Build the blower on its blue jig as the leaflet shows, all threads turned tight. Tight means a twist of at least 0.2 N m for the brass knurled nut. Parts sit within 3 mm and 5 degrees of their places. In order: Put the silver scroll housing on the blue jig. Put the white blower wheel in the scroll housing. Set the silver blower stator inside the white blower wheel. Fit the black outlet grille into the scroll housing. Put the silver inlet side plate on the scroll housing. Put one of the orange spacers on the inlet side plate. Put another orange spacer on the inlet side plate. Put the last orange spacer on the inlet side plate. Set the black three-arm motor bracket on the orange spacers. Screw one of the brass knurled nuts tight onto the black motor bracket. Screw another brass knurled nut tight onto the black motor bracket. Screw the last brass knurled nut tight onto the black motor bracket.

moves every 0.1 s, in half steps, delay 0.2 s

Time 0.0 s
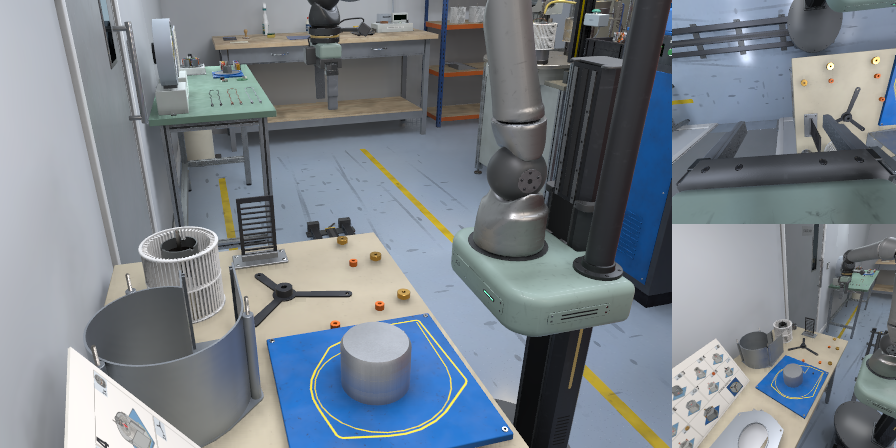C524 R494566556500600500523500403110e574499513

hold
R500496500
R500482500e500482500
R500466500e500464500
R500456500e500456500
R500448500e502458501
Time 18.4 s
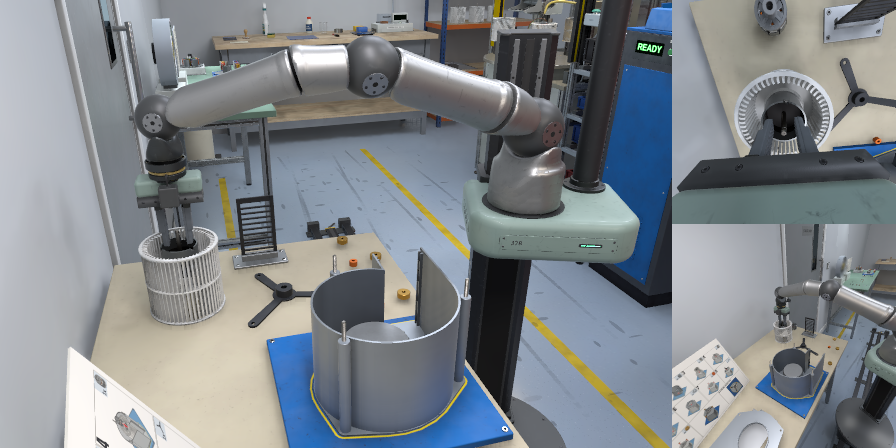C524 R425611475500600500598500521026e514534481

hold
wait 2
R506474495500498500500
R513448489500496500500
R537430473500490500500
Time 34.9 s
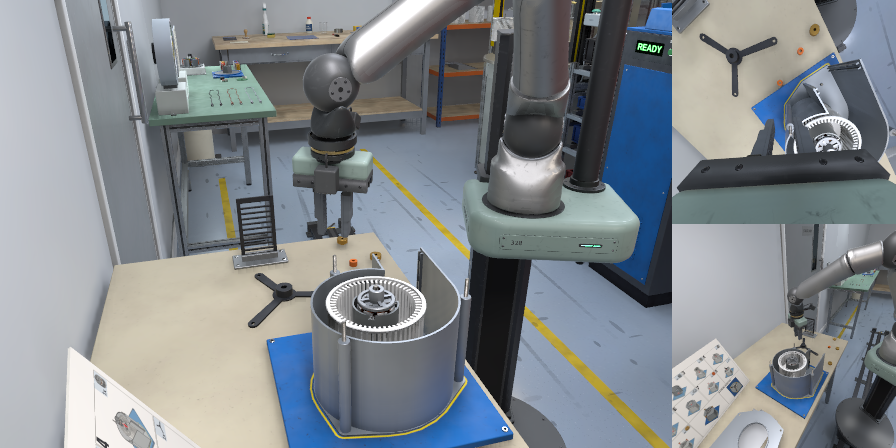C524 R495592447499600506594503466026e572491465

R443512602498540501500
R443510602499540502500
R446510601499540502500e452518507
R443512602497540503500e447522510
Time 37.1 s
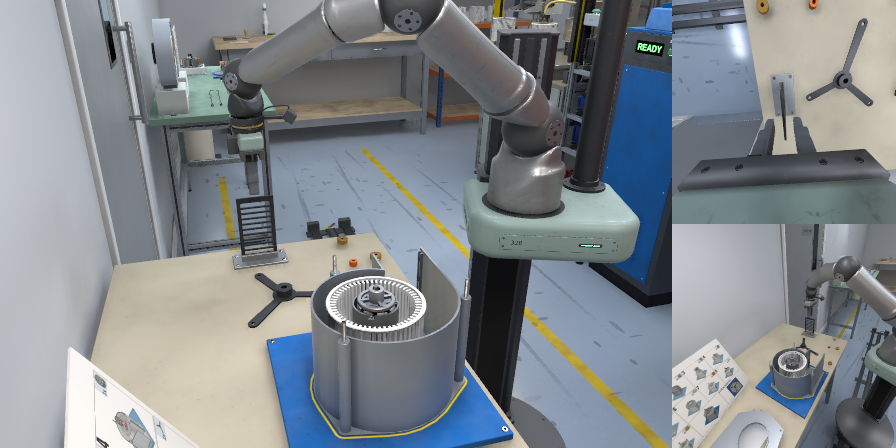C524 R455605519500600500524500403026e529510481

R499530502
R499516498
hold
hold
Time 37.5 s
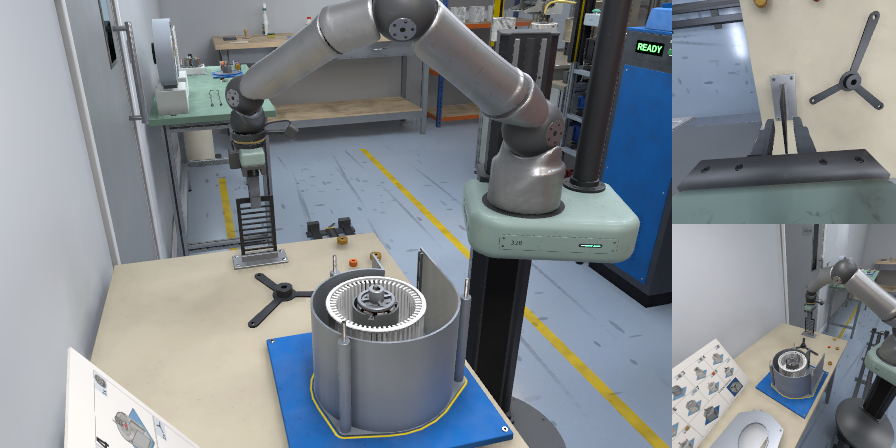C524 R455611519500600501523501403026e527513481

R500500500500500500474
hold
hold
hold
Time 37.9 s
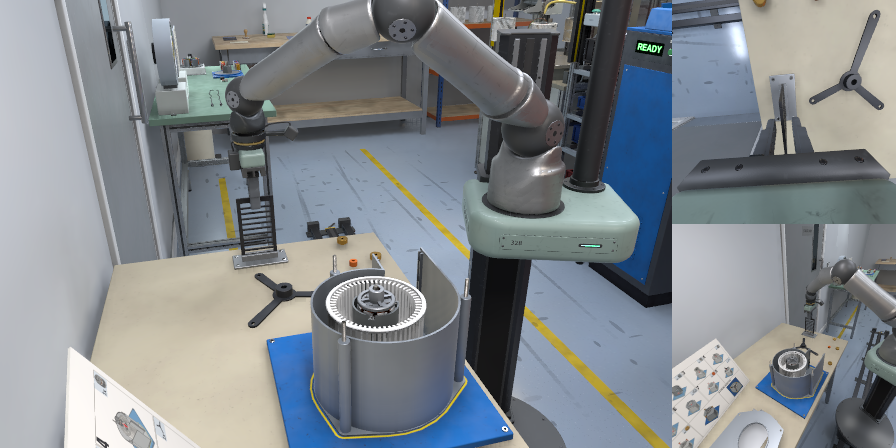C524 R455611519500600501523501403003e527513481

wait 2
R506474495
R512448487
R533440466
R553444445e568452467
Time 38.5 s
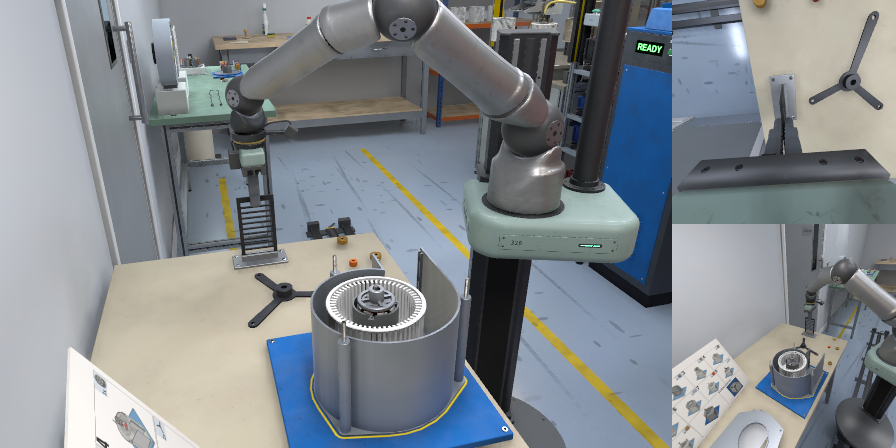C524 R456607518500600501523501403003e530509480

R569450426
R577454420
R580454419
R580454417
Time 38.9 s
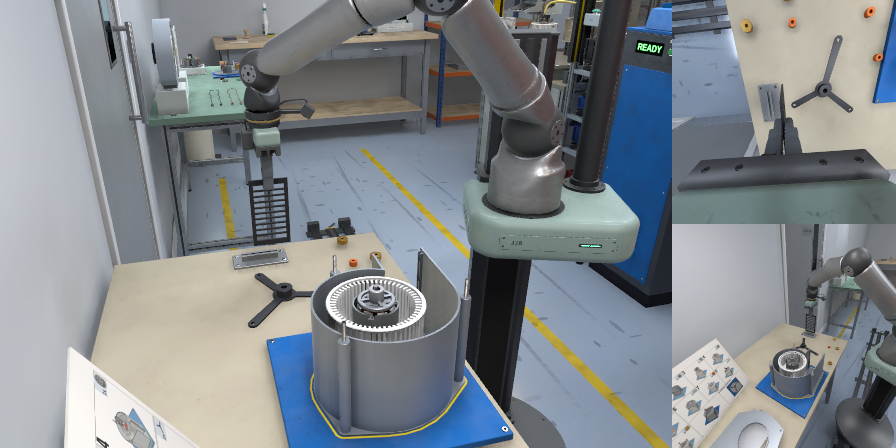C524 R469596505500600501523501403003e548497474

R580456417e598458493
R578456416e596462501
R578456416e594464515
R580454417e590468526
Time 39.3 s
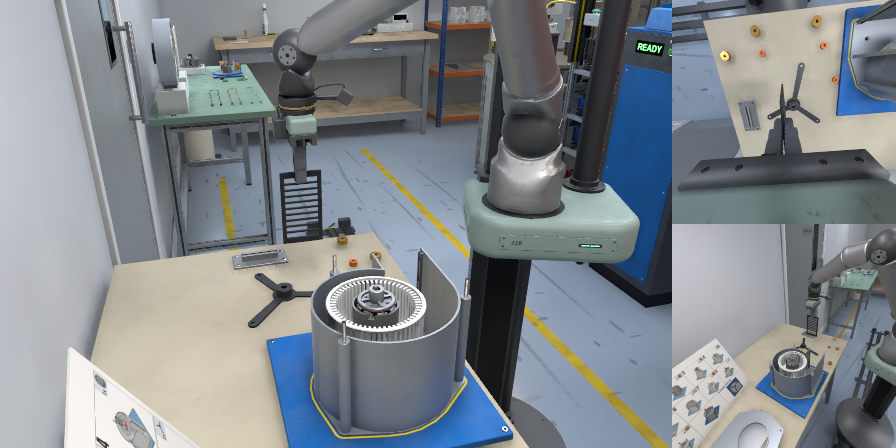C524 R487585486500600501523501403003e570487473

R580454417e582472534
R578456416e572474539
R578456416e563478543
R577460420e553484540
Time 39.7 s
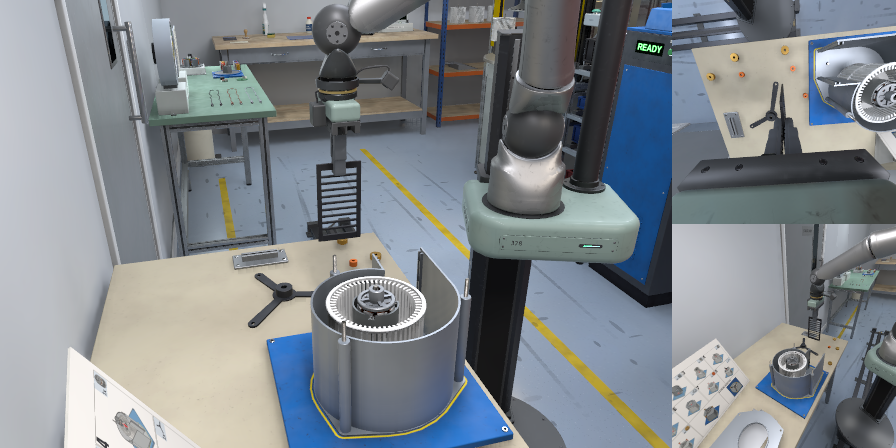C524 R504575468500600501523501403003e589480480

R569474428e540492528
R555488441e528498512
R536502461e517500499
R520512481e509502492
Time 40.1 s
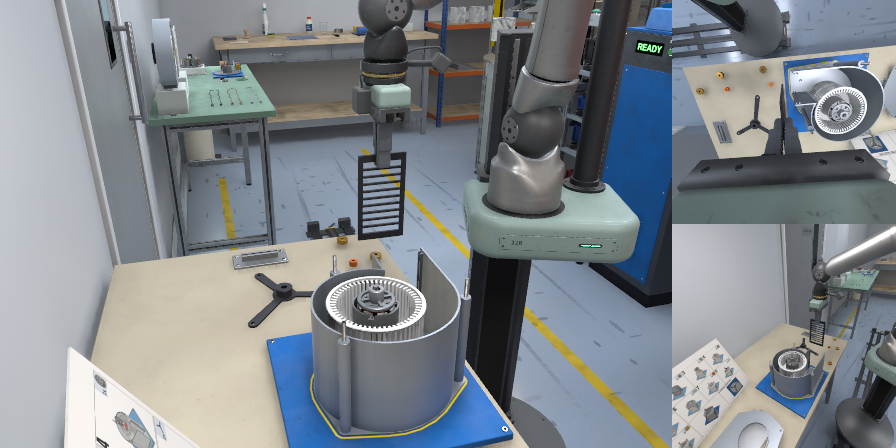C524 R520568451500600501523501403003e598478487

R507512492
hold
R500500500
hold
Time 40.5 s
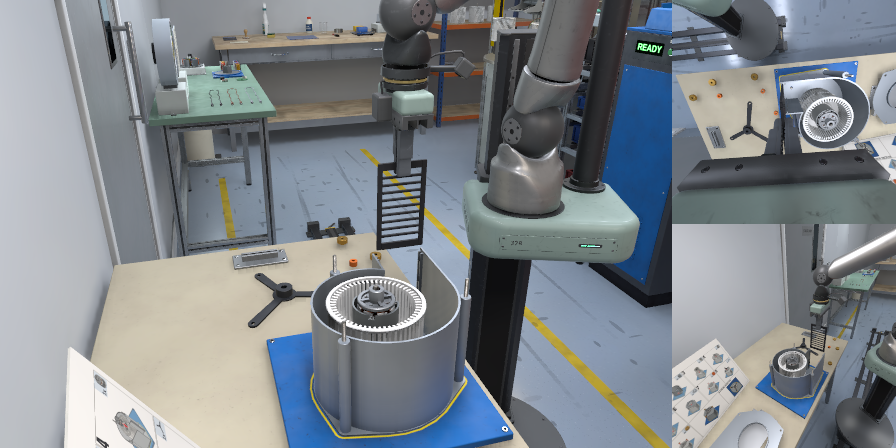C524 R524570447500600501523501403003e600479485

hold
R498504499500498500500
R498508499498498499500
R499510502
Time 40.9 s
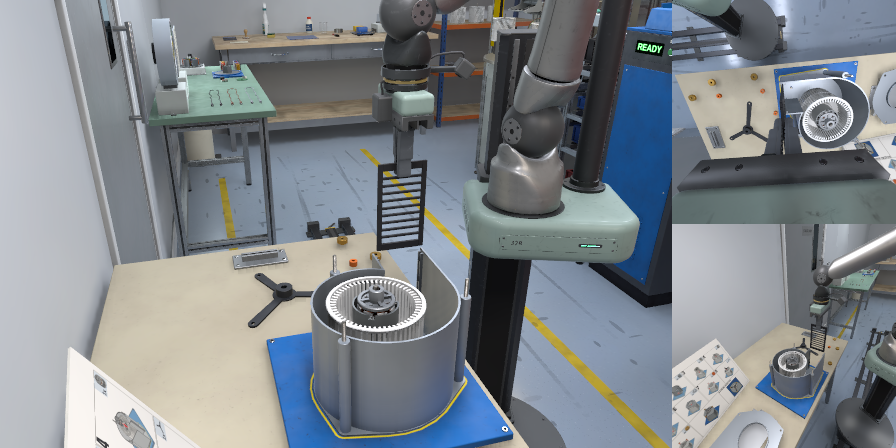C524 R524570447500600501523501403003e600479485

R499510502
R500512500
R500512500
R500510500
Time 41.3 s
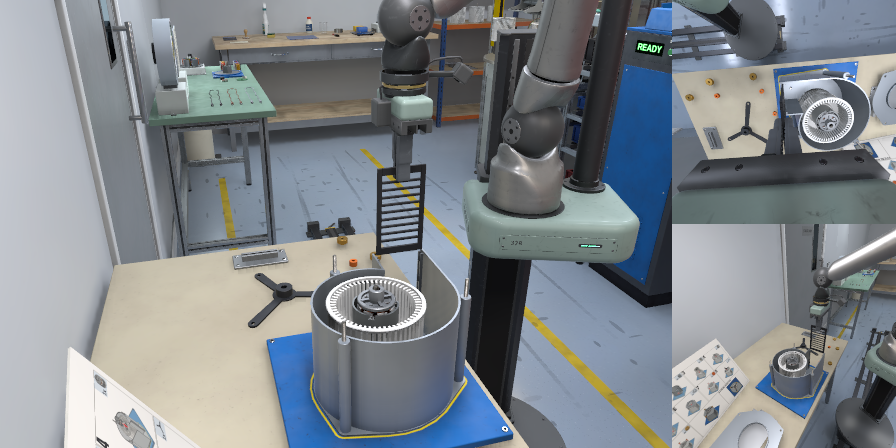C524 R524572448500600500524500403003e599479484

R500508500
hold
R500502500
hold
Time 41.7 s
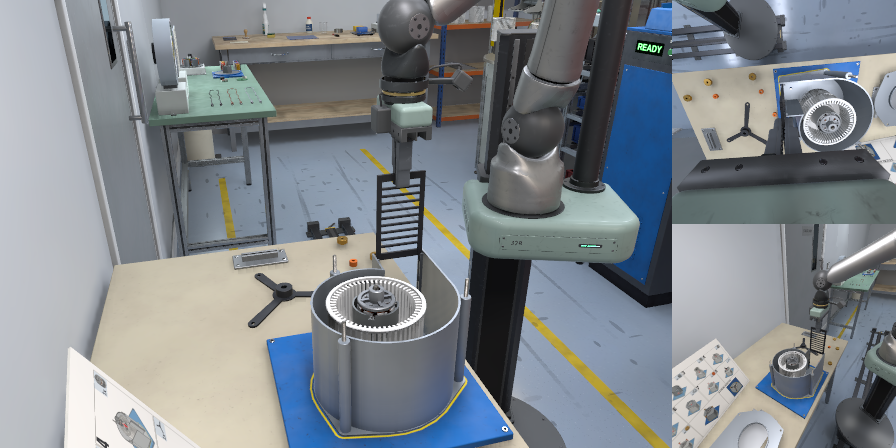C524 R524574448500600500524500403003e599479483

hold
R500526500
R500556500
R498576499
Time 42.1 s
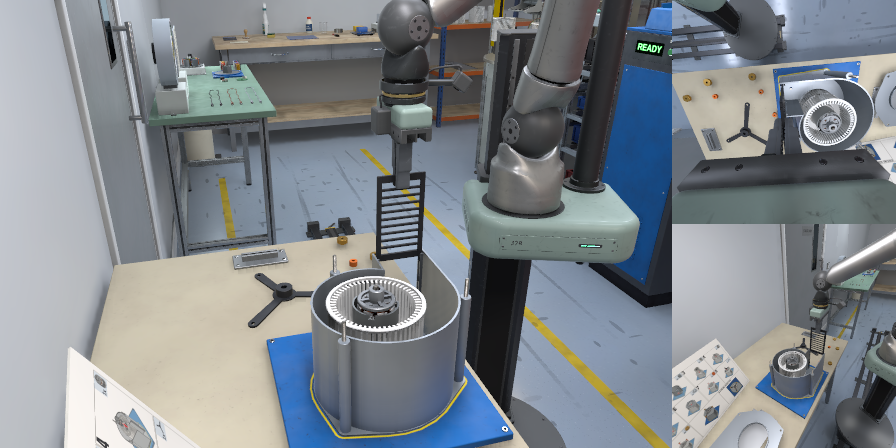C524 R524577448501600500524500403003e598480482

R500584500
R500586500
R500582500e478528446
R500566500e482524455
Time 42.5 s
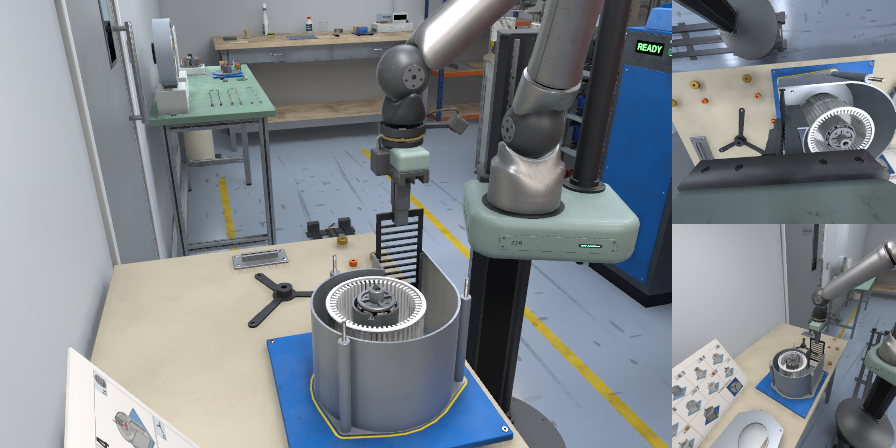C524 R524595447501600500524500403003e594485470

R500548500e484518470
R500534500e487512480
R500526500
R502514501
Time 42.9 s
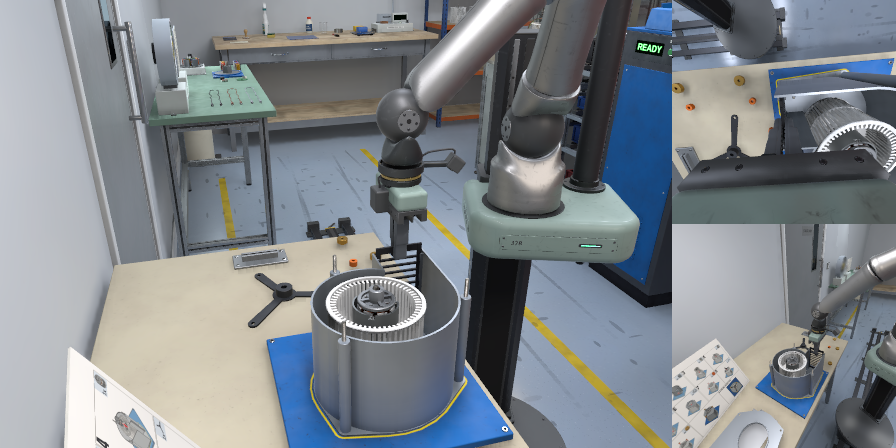C524 R524607448500600500524500403003e591489462

hold
hold
hold
R500500500500500500516
hold
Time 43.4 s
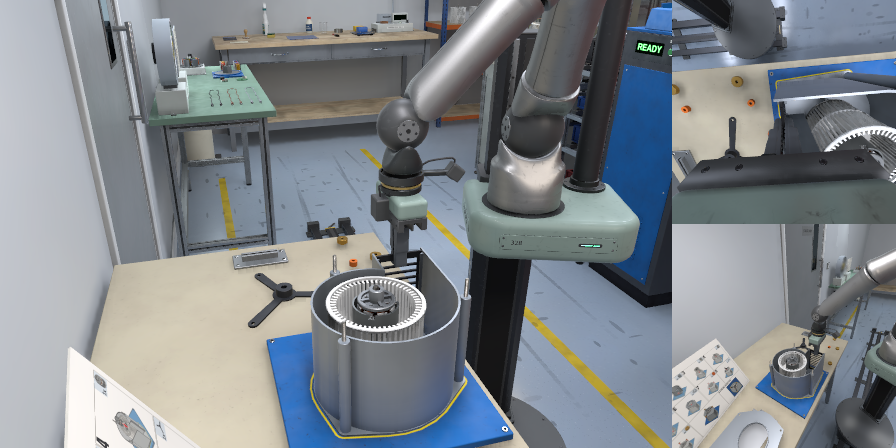C524 R524609448500600500524500403003e590490461

hold
hold
hold
hold
R501474496
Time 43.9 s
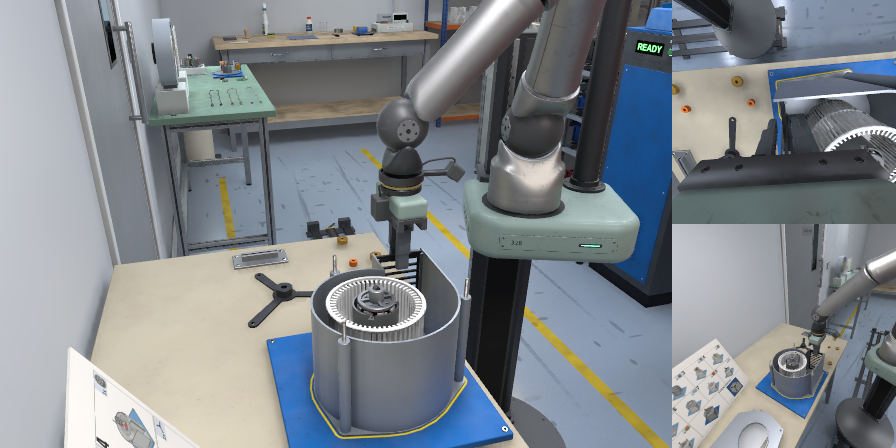C524 R524609448500600500524500403019e590490461

R504448487500502500540
R509442463500508500540
R514452437500516500540
R522464410500522500530
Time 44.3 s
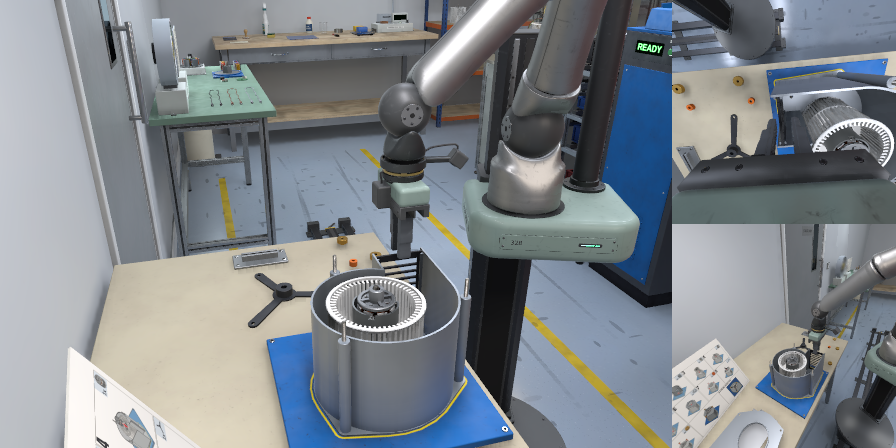C524 R525600444500600500521500402051e594487465

R529476394500524500500e541530453
R529482386500526500500
R529482386500526500500
R528486389500526500500
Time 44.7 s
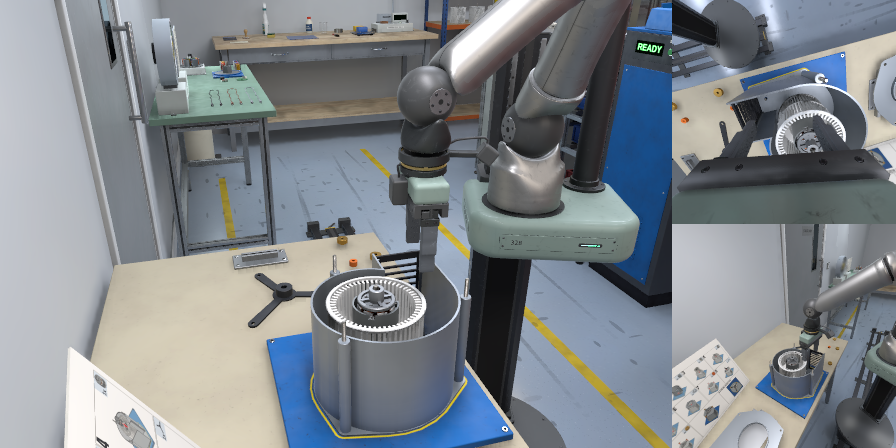C524 R531594421500600500503500400081e603493457

R528494389500526500500
R527514393498524499500e514556444
R523536398498524499500
R522558402498522499500
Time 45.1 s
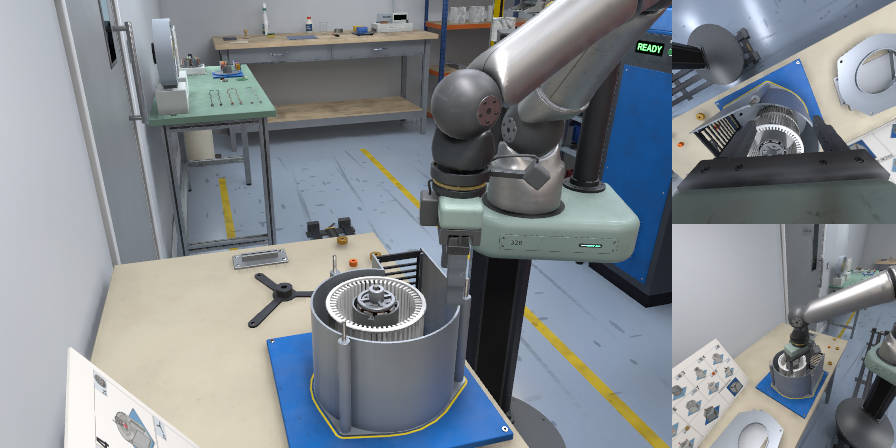C524 R537593397500600500483500401081e607504445

R522572409498520499500
R521580414499520502500
R519584420499520502500
R518588422498518499500
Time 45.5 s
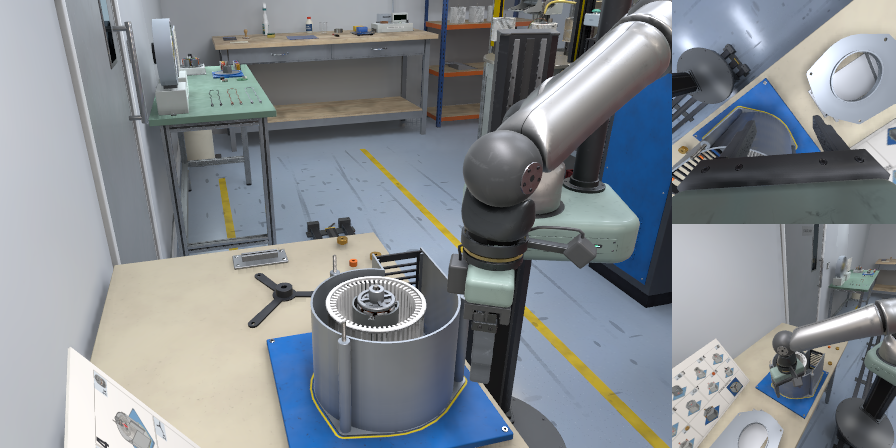C524 R543608376500600501467501406081e607520432

R516586423498518499500e487586459
R514578431498516501500e487582465
R512568445498512501500e488566478
R507550469498508499500
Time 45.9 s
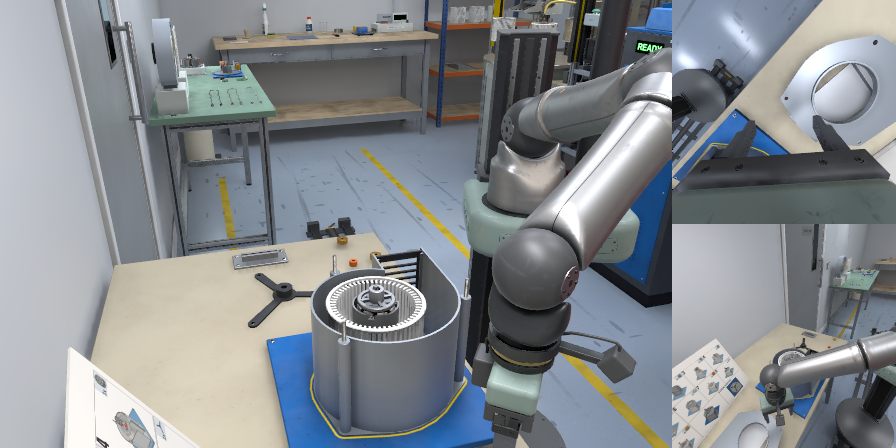C524 R547626359500600501454501411081e604539423

R501536488
R499518498
hold
hold
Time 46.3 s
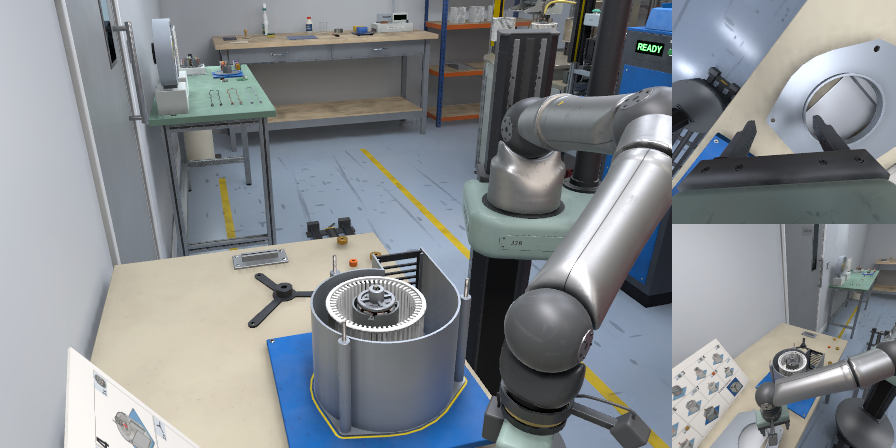C524 R548635355500600501451501413081e602546420

hold
hold
R498518499
R496534499
R498536499
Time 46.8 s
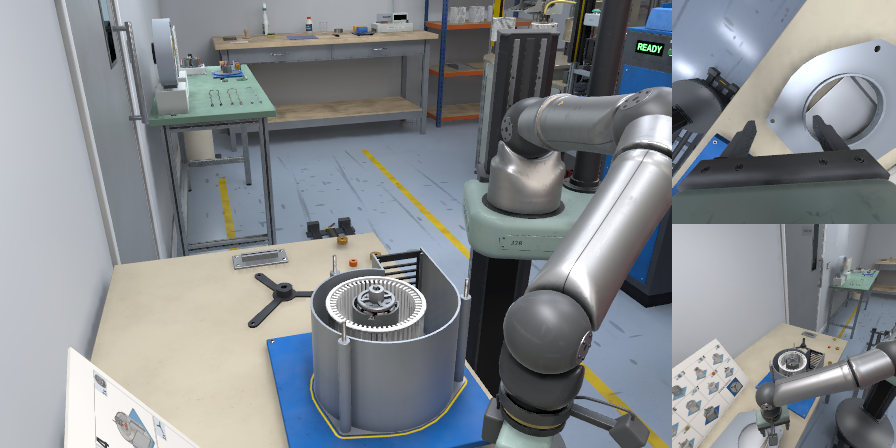C524 R548636355500600500451500413081e602546420

R500526500
R500514500
hold
hold
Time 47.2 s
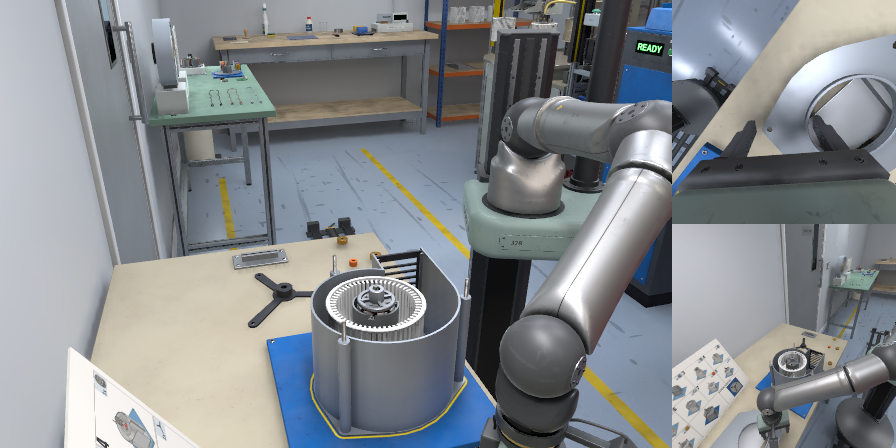C524 R548642355500600500451500413081e601550419

R500500500500500500460
R500500500500500500460
R500500500500500500460
R499500502500500500490
R500500500500500500490
